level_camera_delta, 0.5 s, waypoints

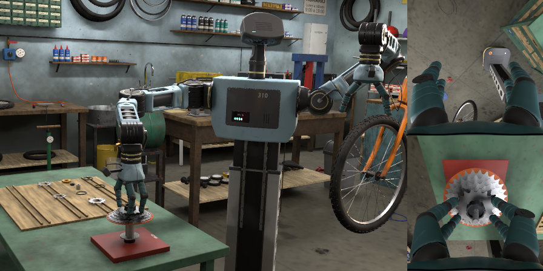R -200 463 1368, 0 100 0, -56 0 83, 56, tips 19 -36 131, 19 35 131, -19 35 131, -19 -35 131. L 491 151 1423, 0 100 0, -97 0 24, 112, tips 19 66 131, 19 -66 131, -19 -66 131, -19 66 131. Base. Camera 595, 1 17 98, 100 -4 0

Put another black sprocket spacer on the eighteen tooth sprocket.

R499484500500500500504t500499500i500503500m500503500r500497500 L499500501500500500500 B500500500
